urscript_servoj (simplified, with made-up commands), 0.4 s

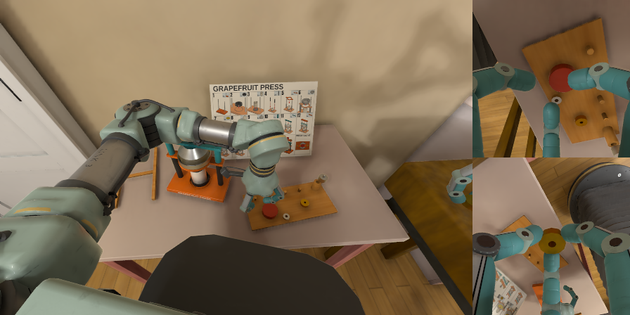R joints 123 71 -94 124 -115 133 49, 343 -351 317, 1 1 -100, -74 68 0, 23, tips 0 -18 146, 17 10 146, -17 10 147. L joints 82 17 -89 114 -135 113 92, 393 12 107, 0 0 -100, 85 53 0, 35, tips 0 26 133, 22 -13 132, -22 -12 133. Torso joints 326. Base. Camera 103 14 600, 67 14 -73, 20 -98 0
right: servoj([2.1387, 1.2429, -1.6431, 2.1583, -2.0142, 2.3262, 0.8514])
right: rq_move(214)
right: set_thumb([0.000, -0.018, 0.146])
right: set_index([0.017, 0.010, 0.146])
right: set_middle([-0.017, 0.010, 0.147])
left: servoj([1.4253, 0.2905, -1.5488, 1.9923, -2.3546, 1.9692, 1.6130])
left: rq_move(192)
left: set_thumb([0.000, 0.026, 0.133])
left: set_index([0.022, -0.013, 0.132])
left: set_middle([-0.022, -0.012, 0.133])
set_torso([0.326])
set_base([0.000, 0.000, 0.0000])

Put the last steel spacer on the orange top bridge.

right: servoj([2.2209, 1.2712, -1.6645, 2.1191, -2.0711, 2.4492, 0.8370])
right: rq_move(241)
right: set_thumb([0.000, -0.006, 0.140])
right: set_index([0.001, 0.002, 0.138])
right: set_middle([0.000, 0.000, 0.138])
left: servoj([1.3323, 0.0392, -1.6241, 1.6763, -2.4115, 1.8544, 1.5305])
left: rq_move(194)
left: set_thumb([0.000, 0.025, 0.133])
left: set_index([0.022, -0.012, 0.132])
left: set_middle([-0.021, -0.012, 0.133])
